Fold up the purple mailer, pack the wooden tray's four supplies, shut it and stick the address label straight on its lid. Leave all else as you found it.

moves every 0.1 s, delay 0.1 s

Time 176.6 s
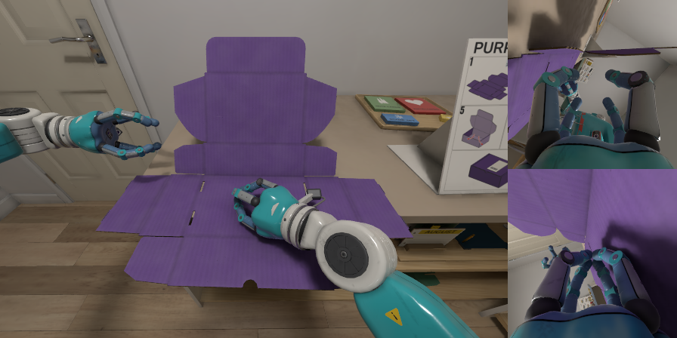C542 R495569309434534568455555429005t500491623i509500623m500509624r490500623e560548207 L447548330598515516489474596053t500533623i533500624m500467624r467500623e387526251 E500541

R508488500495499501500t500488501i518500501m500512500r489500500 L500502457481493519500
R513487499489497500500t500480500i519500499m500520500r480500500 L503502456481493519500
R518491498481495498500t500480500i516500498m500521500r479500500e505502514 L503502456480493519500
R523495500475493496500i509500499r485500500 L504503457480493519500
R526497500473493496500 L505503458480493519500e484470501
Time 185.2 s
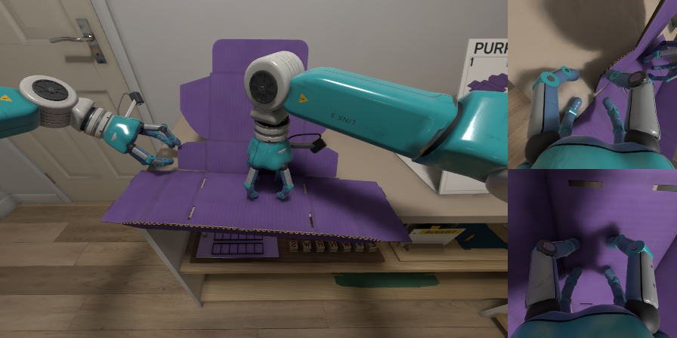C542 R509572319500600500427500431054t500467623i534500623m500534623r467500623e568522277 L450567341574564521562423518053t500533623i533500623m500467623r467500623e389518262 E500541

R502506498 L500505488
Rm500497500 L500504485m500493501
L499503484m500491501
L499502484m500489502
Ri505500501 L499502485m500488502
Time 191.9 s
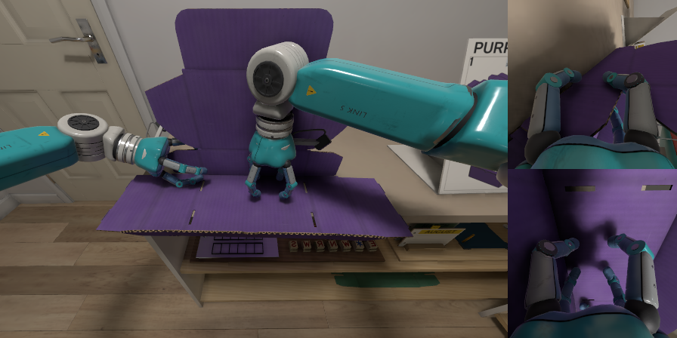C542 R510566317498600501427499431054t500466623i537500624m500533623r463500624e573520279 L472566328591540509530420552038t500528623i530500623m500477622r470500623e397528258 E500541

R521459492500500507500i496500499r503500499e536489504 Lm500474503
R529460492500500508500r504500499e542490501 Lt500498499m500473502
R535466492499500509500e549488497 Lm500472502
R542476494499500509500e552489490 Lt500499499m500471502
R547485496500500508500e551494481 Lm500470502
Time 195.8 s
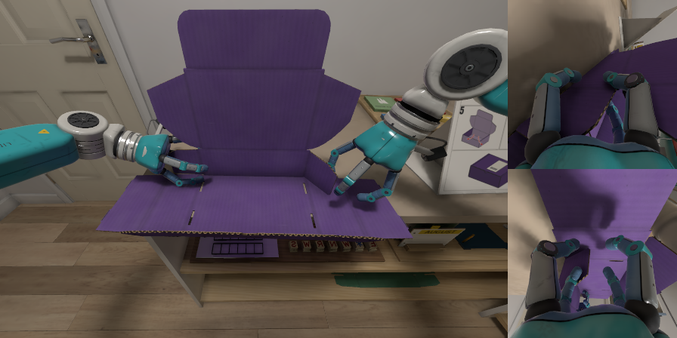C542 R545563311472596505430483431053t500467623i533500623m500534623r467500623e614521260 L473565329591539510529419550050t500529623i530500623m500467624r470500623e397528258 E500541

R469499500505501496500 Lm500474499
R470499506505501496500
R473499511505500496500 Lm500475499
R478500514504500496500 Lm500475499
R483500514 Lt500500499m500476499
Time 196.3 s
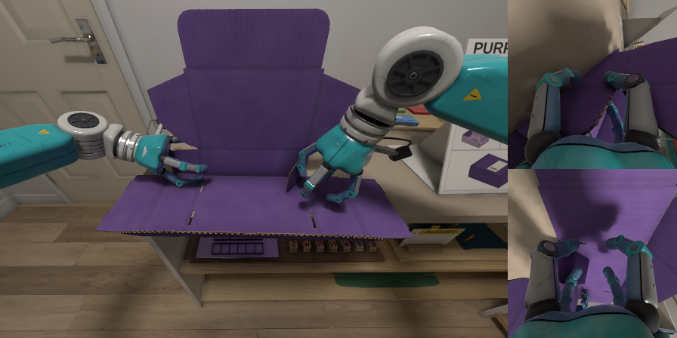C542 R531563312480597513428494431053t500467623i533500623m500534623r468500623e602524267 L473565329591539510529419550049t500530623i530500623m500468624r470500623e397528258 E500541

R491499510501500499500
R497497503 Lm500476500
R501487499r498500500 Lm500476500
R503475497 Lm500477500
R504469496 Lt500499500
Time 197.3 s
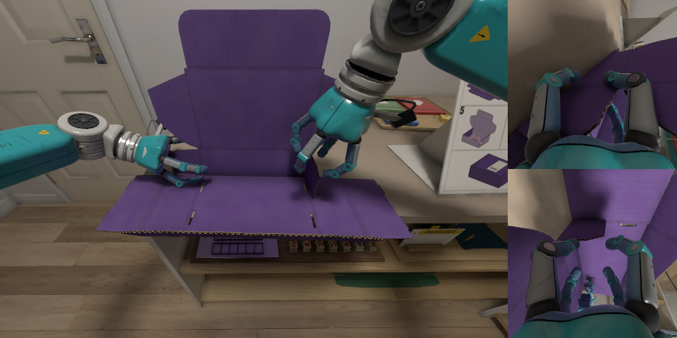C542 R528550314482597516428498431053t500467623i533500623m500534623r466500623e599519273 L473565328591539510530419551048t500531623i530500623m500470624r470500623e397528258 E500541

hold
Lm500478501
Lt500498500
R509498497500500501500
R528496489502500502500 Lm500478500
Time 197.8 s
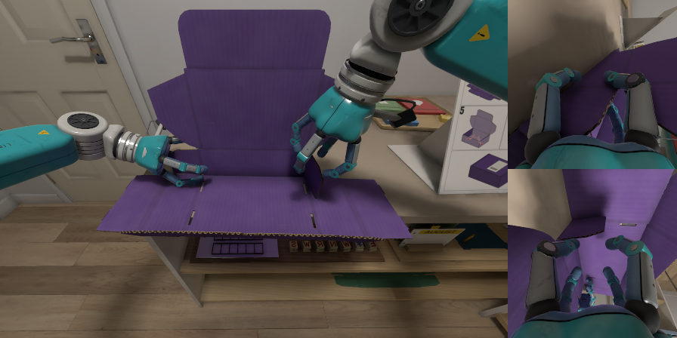C542 R529550313481597516428497431053t500467623i533500623m500534623r467500623e601519272 L473566328591539510530419551047t500530624i530500623m500470624r470500623e397528258 E500541

R544495483504499502500
R549497480504499502500 Lt500498499
R547502480504499502500
R545508478504499502500
R541514474503499502500
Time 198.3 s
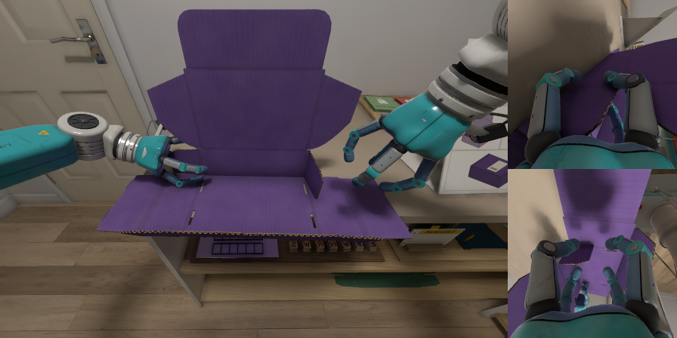C542 R551550305478595522429499430053t500467623i533500623m500534623r467500623e620518258 L473566328591539510530419551046t500530623i530500623m500471623r470500623e397528258 E500541

R532518468503500502500
R523519460504500502500
R513517454504499502500
R504513458503499501500
R498509470502500501500
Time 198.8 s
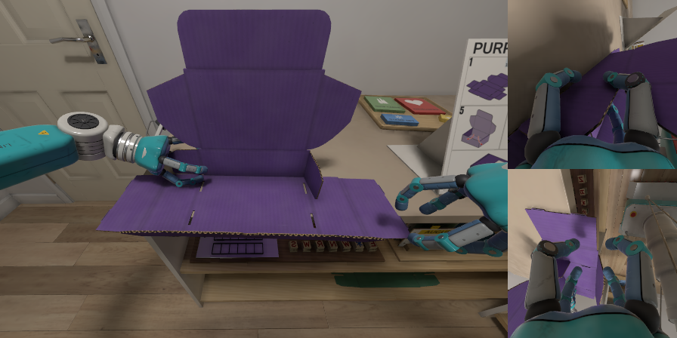C542 R564560283473592528430501429053t500467623i533500623m500534623r467500623e637514226 L473566328591540510530419551045t500530623i530500623m500471623r470500623e396528258 E500541

R495506480502500501500
R494506483 Lm500476501
R492506483502499501500e487519471
R490507483e465541449
R479513484502500501500e455544454 Lm500476500
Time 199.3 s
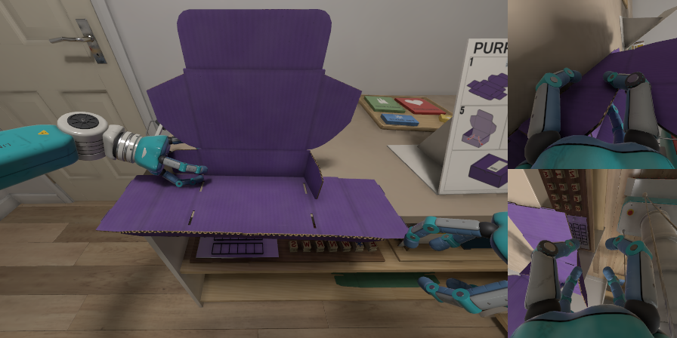C542 R561563274471591531431502428053t500467623i533500623m500534623r467500623e635518215 L473566328591540510530419551046t500530623i530500623m500471624r470500623e396528258 E500541

R469517487503500501500
R477511494
hold
R499499500
Lt500499500
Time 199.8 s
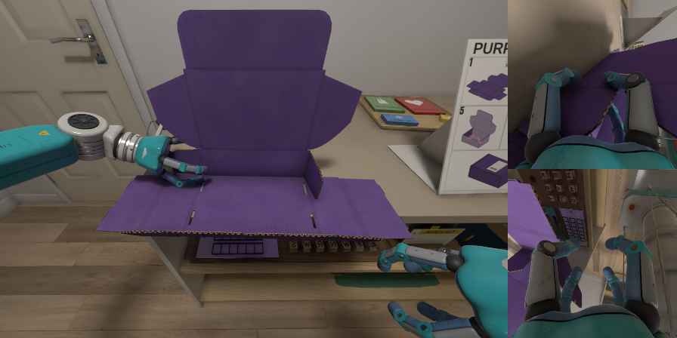C542 R552569269470589533431504428053t500467623i533500623m500534623r467500623e620532203 L473566328591539510530419551045t500529623i530500623m500471623r470500623e397528258 E500541

R499499502
R500500510
R500500518
R500500522
R499500522 Lm500475501
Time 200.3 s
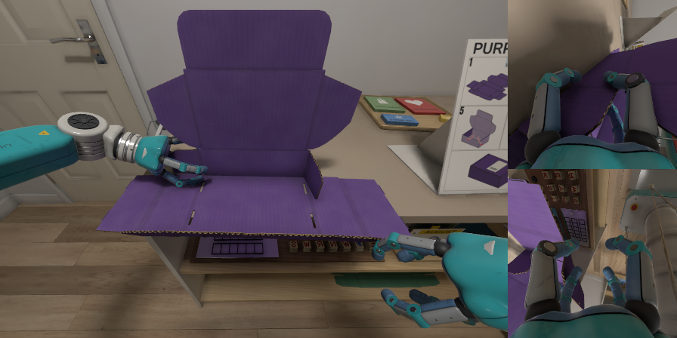C542 R552569275470589533431504428053t500467623i533500623m500534623r467500623e619534208 L473566328591539510530419551045t500530623i530500623m500471623r470500623e397528258 E500541

R498500521499500500500
R496499519497500500500r499500500
R494498518496500500500
R492497517494500500500
R489496514491501500500
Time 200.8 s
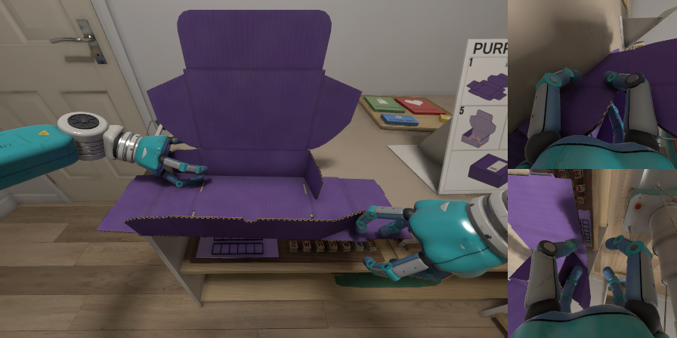C542 R549569285470591528431499428053t500467623i533500623m500534623r468500623e615536220 L473566328591539510530419550046t500529623i530500623m500471624r470500623e397528258 E500541

R486494511489501499500r498500501
R484492509488500498500
R482491507488500498500e482502537
R481492504489500498500r498500500e487498535 Lt500500499
R480493503491500498500e491494533
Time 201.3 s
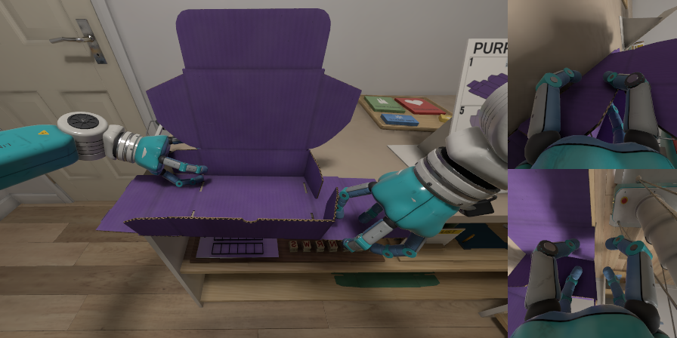C542 R541565289473596509430487430053t500467623i533500623m500534623r468500623e607538238 L473565328591539510530419551046t500529623i530500623m500471624r470500623e396528258 E500541

R480494503493500499500e493492531
R481495503494500500500e492492527 Lt500500501
R481497506496500500500e488496521 Lt500500501
R480498508m500499500r498500500e485498517
R480498506m500499500e489496516
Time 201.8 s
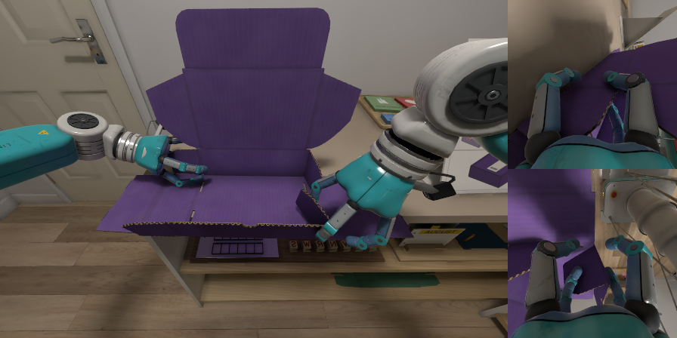C542 R532564291474597501429482432054t500467623i533500623m500534623r467500623e603535250 L473565328591539510530419551046t500530623i530500623m500471624r470500623e396528258 E500541

R481499503e493494516
R482499501m500498500e491497513
R483499501
R489499501 Lm500476500
hold
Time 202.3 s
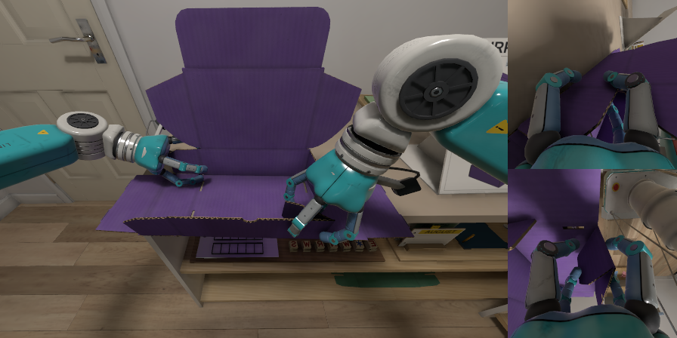C542 R523563292474597501429482431053t500467623i533500623m500534623r466500623e598533257 L473565328591539510530419551046t500530623i530500623m500471624r470500623e396528258 E500541

Lt500499499
R500496500
R501485500m500498499e503493508
R502474500r501500500e507485517
R502469500e508480521
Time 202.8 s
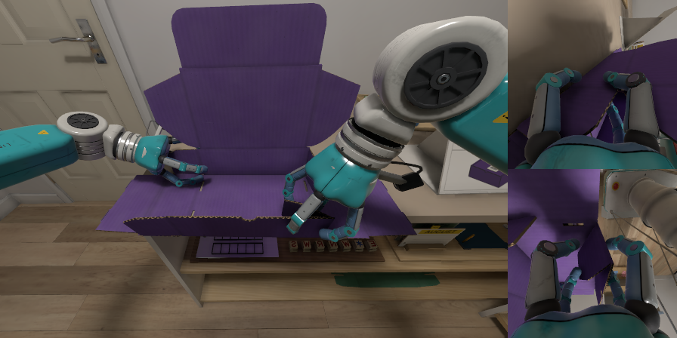C542 R523560292474597501429482432053t500467623i533500623m500534623r465500623e597533259 L473565328591539510530419551046t500530623i530500623m500471623r470500623e396528258 E500541

R502471500e509479521
R501482500e506486513 Lt500499500
Rm500501500
hold
Lt500499501
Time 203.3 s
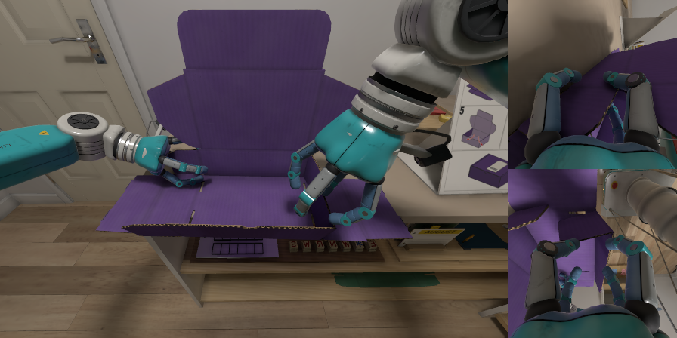C542 R523551291474597501429482432052t500467623i534500623m500532623r466500623e601525266 L473566328591539510530419551046t500530623i530500623m500471623r470500623e397528258 E500541

R504499500500500501500 Lm500475501
R521497498501503506500
R538494495502506511500
R546493494502507513500 Lt500500499
R547494494503507513500
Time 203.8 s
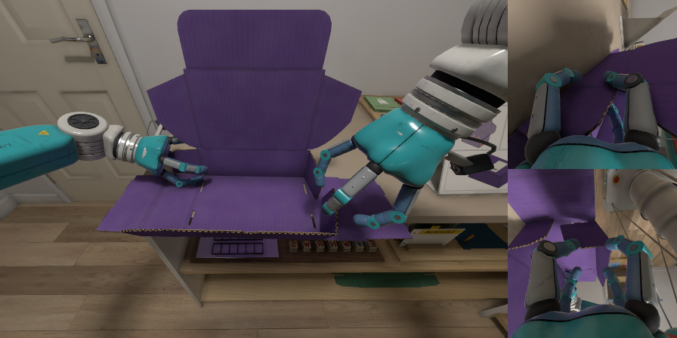C542 R534549290464593505428475435052t500467623i533500623m500533623r466500623e611525259 L472566328591539510530419551046t500529624i530500623m500470624r470500623e396528258 E500541

R546497492503507513500
R544500489503506513500
R539509483503506514500
R531519479503507514500
R520531479502507513500 Lm500476500
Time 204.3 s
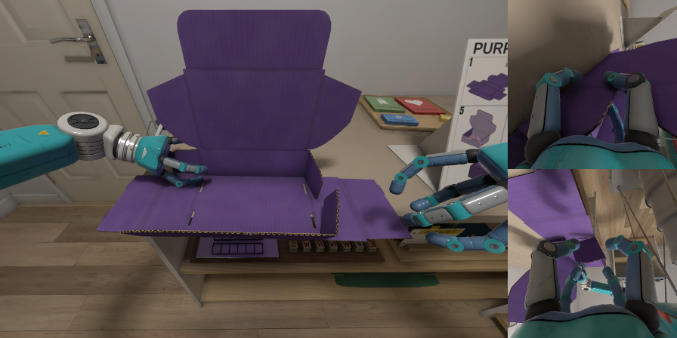C542 R556551284443581514429460442052t500467623i533500623m500533623r466500623e633520226 L473566328591539510530419551046t500530623i530500623m500470624r470500623e397528258 E500541

R511539482502507512500
R506544485502507513500
R503542488503507512500
R501534497
R500524506
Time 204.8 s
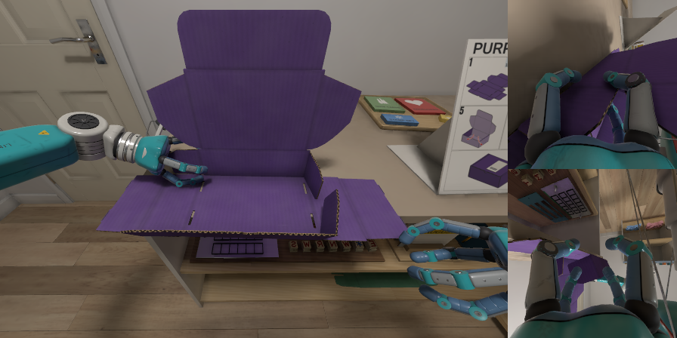C542 R561571276428565525433446449052t500467623i533500623m500533623r466500623e630522199 L473566328591539510530419551046t500530623i530500623m500471623r470500623e397528258 E500541

R499511513500500500500
R499503516 Lt500499500
R499499516 Lm500476501
R499499517
R499498517
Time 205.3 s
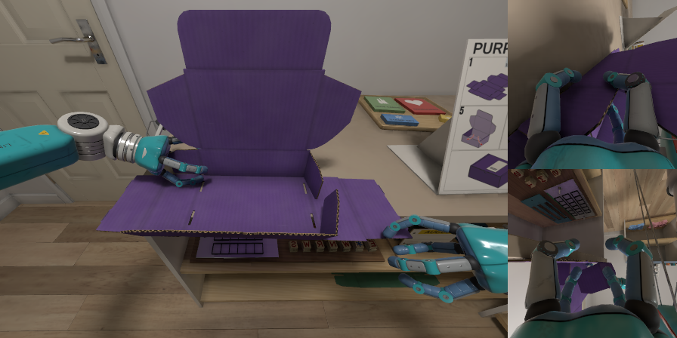C542 R560576284428564526433446449052t500467623i533500623m500533623r466500623e626527205 L473566328591539510530419551046t500530623i530500623m500471623r470500623e397528258 E500541

R499498516
R499499509
hold
R500499500
hold
R500496501
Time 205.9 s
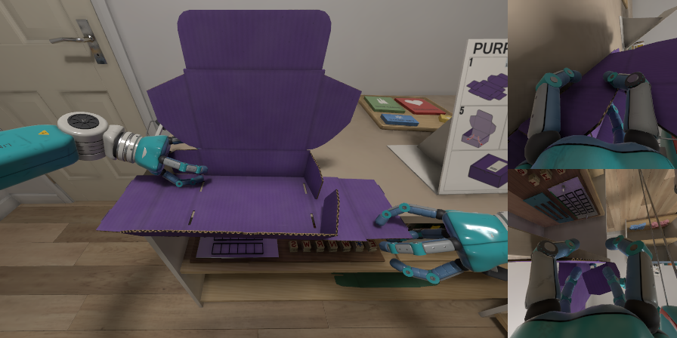C542 R560575289428564526433446449052t500467623i533500623m500533623r466500623e626528208 L473566328591539510530419551046t500530623i530500623m500471624r470500623e397528258 E500541

R498487501
R496477501
R492469501499500499500
R488464501
R484463501499500498500
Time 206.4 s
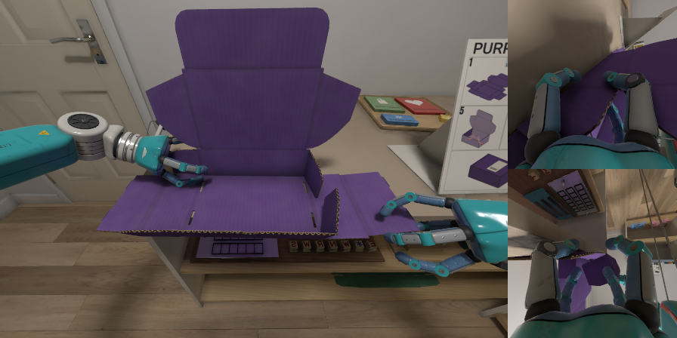C542 R559567289428565526433446449052t500467623i533500623m500533623r466500623e628526210 L473566328591539510530419551046t500530623i530500623m500470624r470500623e397528258 E500541

R481465501499500498500
R476467501499500498500
R472469501 Lm500477500
R468473502500500499500
R465478502499500498500t500502499
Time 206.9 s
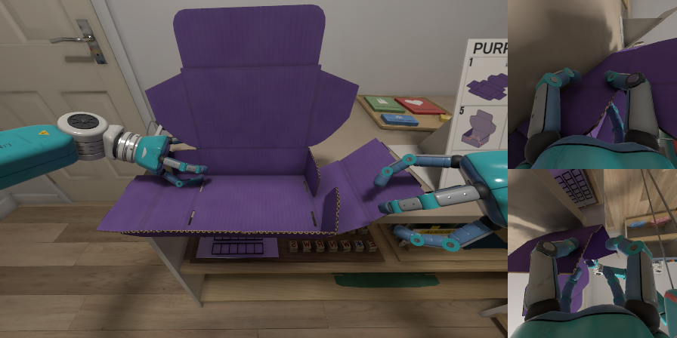C542 R546548289431568525430448450054t500466624i533500623m500533623r466500623e627527222 L473566328591539510529419551047t500530623i530500623m500470624r470500623e397528258 E500541

R463481502499499498500
R470485502499500498500t500496499i505500500m500506500r495500500
R501490501t500485500i514500500m500514501r487500500
R533494499500502500500t500477499i519500500m500519501r481500500
R549496498500503501500t500478498m500515500r485500500
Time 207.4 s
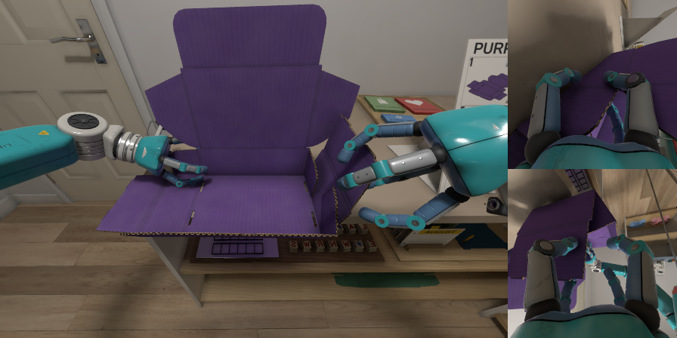C542 R536541289434571524428450451063t500461623i538500623m500538623r462500623e622530231 L473566328591539510529419551046t500530623i530500623m500471623r470500623e397528258 E500541

R550496498500503501500t500484498
R549495499501503501500t500497500 L499508497500500500500
R547497499500505501500t500505502
R541505498495512504500t500508502
R535513496490518508500 Lm500476501
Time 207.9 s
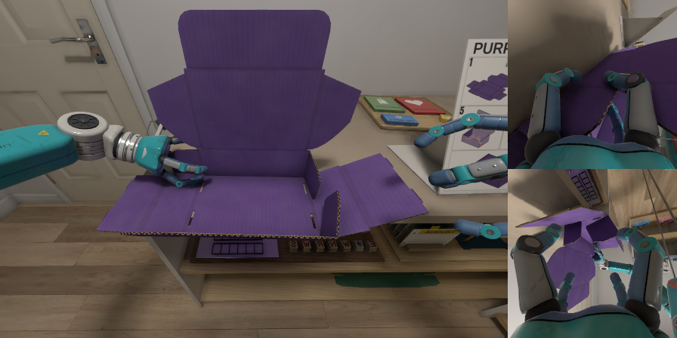C542 R561539288434569529426449456098t500441622i553500623m500553623r448500623e635518214 L473566328591540510530419551046t500530623i530500623m500471623r470500623e396528258 E500541

R530518495488522510500
R527521496487523509500 Lt500498499
R522525497487523509500
R518529497487523510500
R513531497487523510500
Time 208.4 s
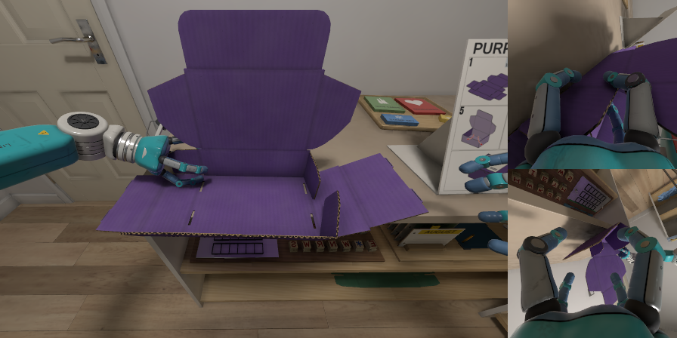C542 R578551287437566541429430503093t500447623i553500623m500553623r448500623e631519194 L473566328591540510530419551046t500530623i530500623m500471623r470500623e396528258 E500541

R507532498488522509500
R502534499488522509500
R495530499488521508500
R481513499492516505500 Lt500499500
R468496499497510501500
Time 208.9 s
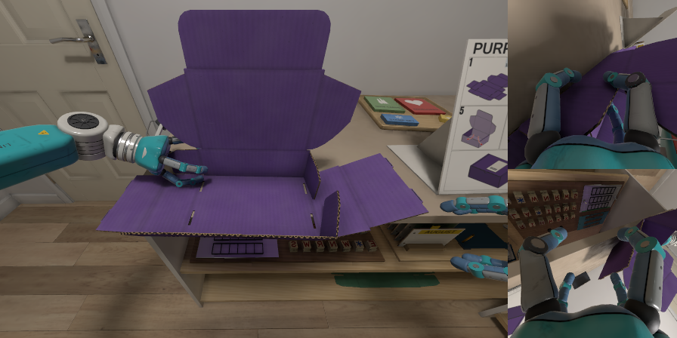C542 R580567286444566550451425544093t500447623i553500623m500553623r448500623e620527187 L473566328591540510530419551046t500530623i530500623m500471623r470500623e396528258 E500541

R461488500499507499500
R461487500500506499500
R464489500500506499500
R466492500499505499500e454523498
R468494500499505499500e442523498
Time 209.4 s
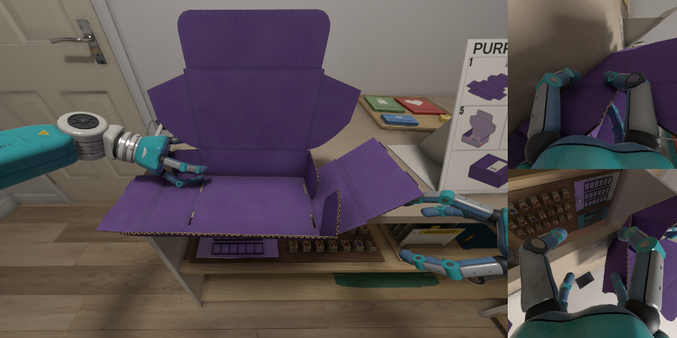C542 R561562286451567556456426551092t500447623i553500623m500553623r448500623e602538186 L473566328591540510530419551046t500530623i530500623m500471624r470500623e396528258 E500541

R468495499499504499500e439519497
R470497499499502499500e449512499
R472498501e462506501 Lm500477501
R474499502e466503501
R476499503e467503503
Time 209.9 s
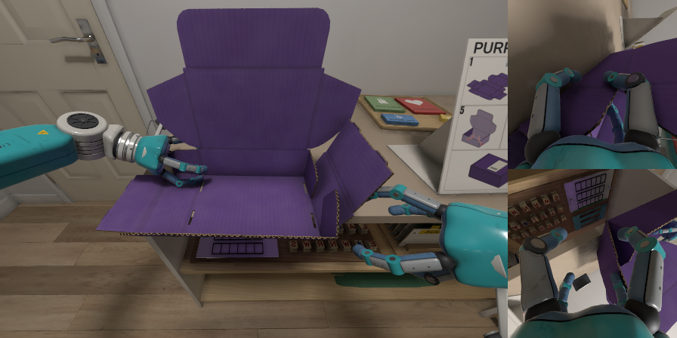C542 R546561286455568558458427554092t500447623i553500623m500552623r448500623e580544185 L473566328591540510530419551046t500530623i530500623m500470624r470500623e396528258 E500541

R483497510500499500500m500501501e479505512
R491495518501498501500
R495495522501497501500
R495495521500496501500m500502500
R494496516500491500500
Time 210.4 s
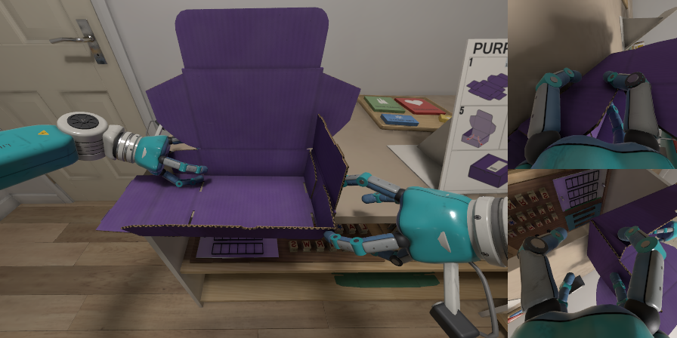C542 R539559292452567557457426552092t500447623i554500623m500552624r448500623e571547193 L472566328591540510530419551046t500530623i530500623m500470624r470500623e396528258 E500541

R493497511500485500500 Lm500477500
R492499509499483499500m500504500
R490499508498483497500i498500501
R489498507496484494500i497500501m500508500e518501537
R490498507493485491500i496500501e521499543
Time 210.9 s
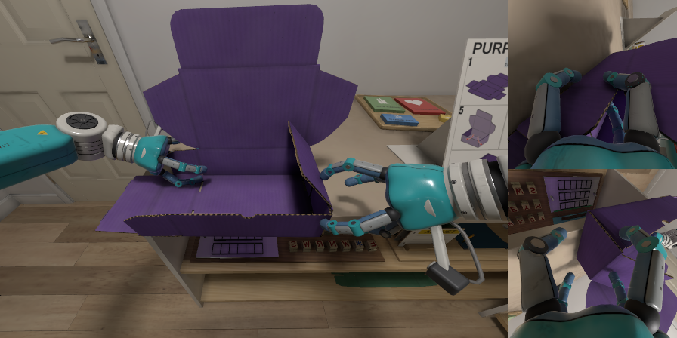C542 R536558297441568544445427540088t500447623i555500623m500549623r448500623e579549208 L472566328591540510530419551046t500530623i530500623m500471623r470500623e396528258 E500541

R492497506491487486500m500506500e516497548
R492496505491488481500i495500500 Lm500477501
R491495504490489478500m500501500e505490557
R492494504489489476500t500505500i499500500m500496500r504500500e509483563
R494492505491487476500t500512500i501500500m500488500r511500500e513475565
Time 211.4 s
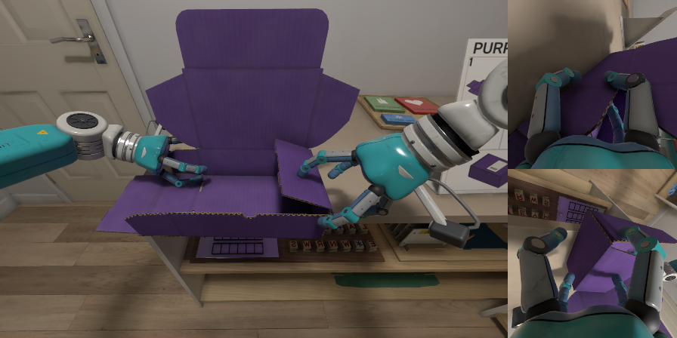C542 R532556299454587520420450533097t500447623i554500623m500558623r448500623e586547233 L472566328591540510530419551046t500530623i530500623m500471623r470500623e396528258 E500541

R496491506494485477500t500510500m500487500r512500500e512470562
R497490506495482478500t500507500m500487501r512500500e507467559
R497491506495481480500t500503500m500487501r511500500e506462555
R498494507497478486500t500502500m500488500r505500500e510462544
R500498507499478493500t500505500m500488500r505500500e512468530
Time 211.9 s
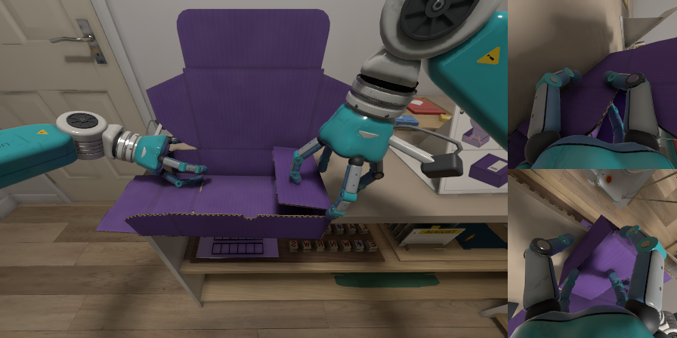C542 R531552301491600502401491510073t500458623i555500623m500545623r462500623e591530265 L472565328591540510530419551046t500530623i530500623m500471623r470500623e396528258 E500541

R500500504500486498500m500495500e509482515
R500500502500495500500t500505500m500495500
Rt500502499i498500500m500498499r502500499
Rt500511497i482500500m500484496r516500495 Lm500478501
Rt500523492i462500494m500467487r532500486
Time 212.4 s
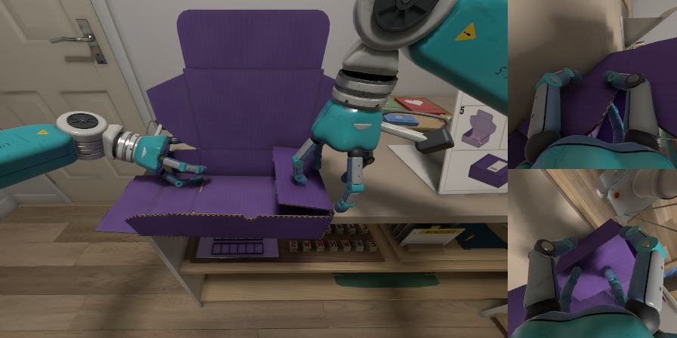C542 R531552303497600500401497489059t500464623i555500623m500536623r466500623e594521273 L472566328591540510530419551046t500530623i530500623m500471623r470500623e396528258 E500541

R500500501500495499500t500532484i448500481m500456474r542500473e502495504
R499500505500484499500t500493502i498500500m500511504r487500504e507483512
R499500508501475499500t500482507i511500504m500530512e510472519
R499500509501472499500i519500508m500537512e510468520
R499501508500472499500m500530506e506472516
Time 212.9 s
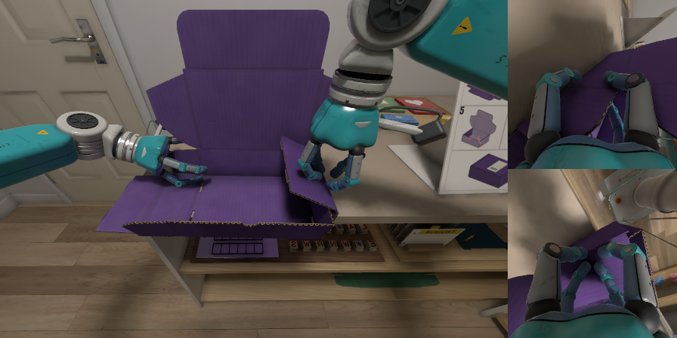C542 R531552305499600500405499468030t500475620i525500621m500519619r481500620e597515278 L472566328591540510530419551046t500530623i530500623m500471623r470500623e396528258 E500541

R497501508500472500500m500528505e501481511
R496507506500477500500m500527504r494500502
R495519503500487500500m500526503r494500501
R496523500500495500500m500524502r494500501
R497519498m500523502r492500502
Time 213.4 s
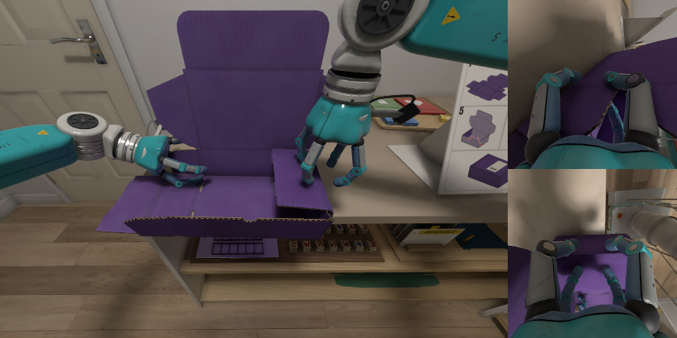C542 R531553309500600500426500432052t500467623i533500623m500533622r471500622e598506283 L472566328591540510530419551046t500530623i530500623m500471623r470500623e396528258 E500541

Rr490500503
Rm500494500r491500504
Rm500483499r490500505
R501508498m500481498r489500505
Rm500488499r488500506
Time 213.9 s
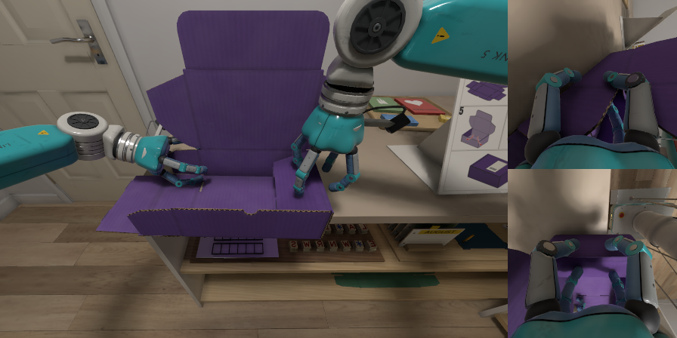C542 R530556310499600502427500431061t500467623i533500623m500542624r470500620e598507283 L472566328591540510530419550046t500530623i530500623m500471623r470500623e397528258 E500541

Rm500491499r488500505
Rm500492499r488500505
Rm500492499
hold
Rm500493499
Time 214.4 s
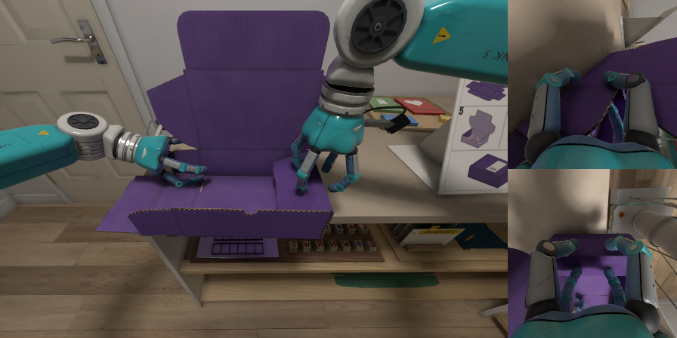C542 R530556309498600502427500431055t500467623i533500623m500535623r467500623e598507283 L472566329591540510530419550046t500530623i530500623m500471623r470500623e397528258 E500541

Rm500493499
hold
R502512500m500493499
R499521501
R497529501m500493499r493500502
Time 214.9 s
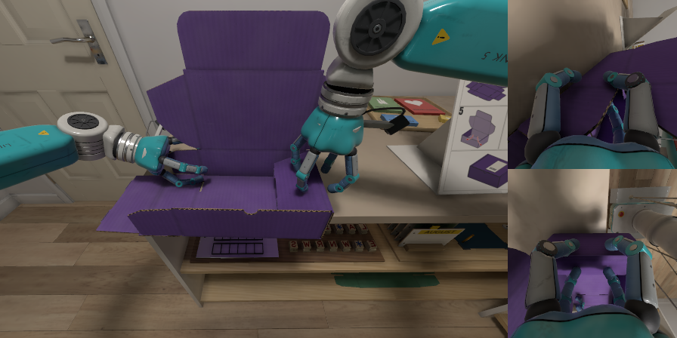C542 R529557309497600501428499431052t500467623i533500623m500533622r463500624e598507283 L472566329591540510530419550046t500530623i530500623m500471623r470500623e397528258 E500541

R499532501499502497500r499500500
R498524501500503498500r507500498
R500521499500505499500m500498500r508500497
R502516499501509500500m500499501
R504508499504516500500m500500501
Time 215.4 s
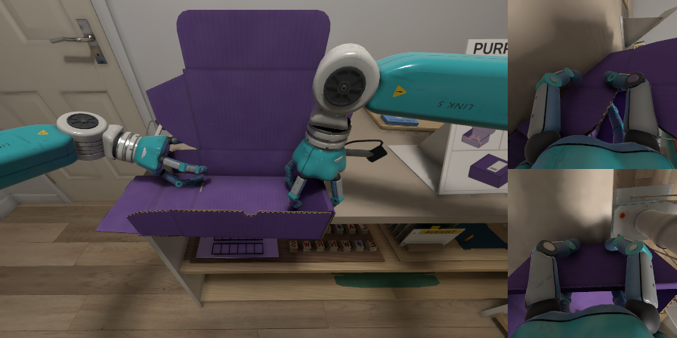C542 R528570309500600500423500436049t500467623i533500623m500530622r464500624e595513280 L472566328591540510530419551046t500530623i530500623m500471623r470500623e396528258 E500541

R505501499507521500500m500501501r502500500
R506499500508523501500m500503500
R507499501507522501500m500503500r507500499
R505499500506520501500m500503500r508500499
R503498500506519501500r508500498
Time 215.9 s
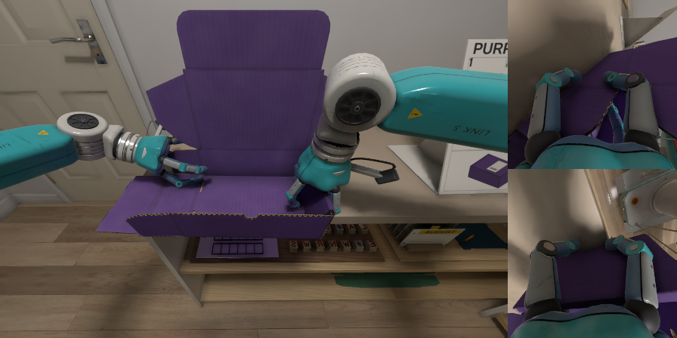C542 R530571309499599511407504465051t500467623i533500623m500532623r463500624e597517276 L472566328591540510530419551046t500530623i530500623m500471623r470500623e396528258 E500541

R502498500506519502500i499500501r508500498
R501498501505516502500
hold
Ri495500500r505500498
R502499505502508501500i494500500
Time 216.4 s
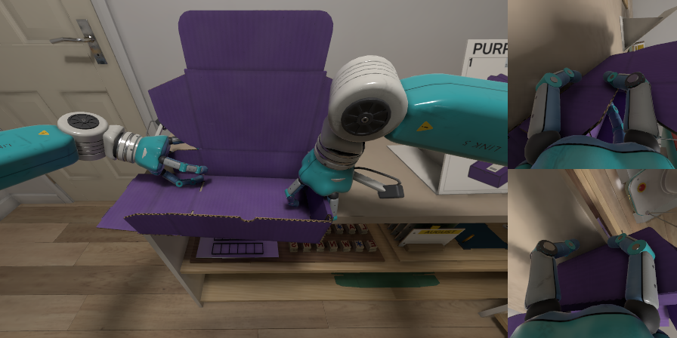C542 R530571308500598517402503481052t500467623i537500623m500533623r467500624e598520273 L473566328591540510530419550046t500530623i530500623m500471623r470500623e397528258 E500541

Ri493500500
Ri492500500
R502499504500508500500i491500500
R502501501494508500500r504500498
R501502499491504500500i490500499
R500501500491493500500i491500499 Lt500499500
R498498502491484499500 Lt500499500m500477501
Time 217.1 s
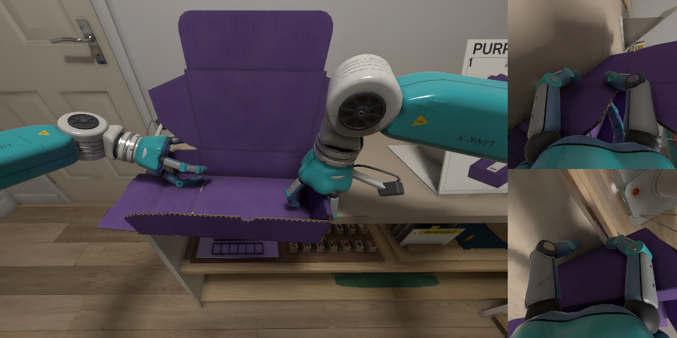C542 R530571307500600510402502478052t500467623i533500624m500533623r465500623e597519274 L473566328591540510530419550046t500530623i530500623m500471623r470500623e397528258 E500541

R497493502493481499500r506500499 Lt500501500
R496483501495483500500r503500500 Lt500501500
R498467500497489500500i500500499r498500501
R500457500499493500500i502500500r496500501
R502458500500491500500i503500500r496500501
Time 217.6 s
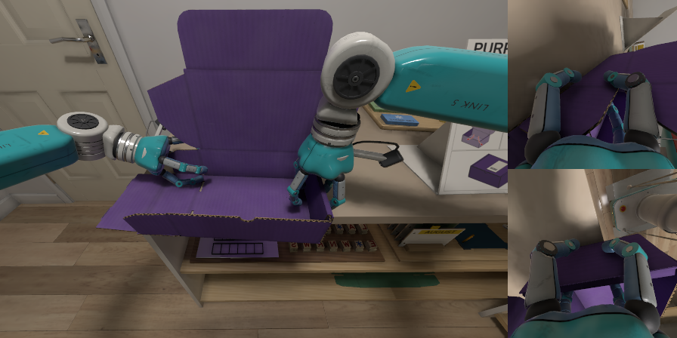C542 R529564307500600500412500452052t500467623i527500623m500533623r471500622e596514279 L472566328591540510530419550046t500530623i530500623m500471623r470500623e396528258 E500541

R507468500500485500500i504500501
R515481501500478500500i504500500 Lt500499500
R518494501499478500500
R512502501499487500500i502500500
R503506500
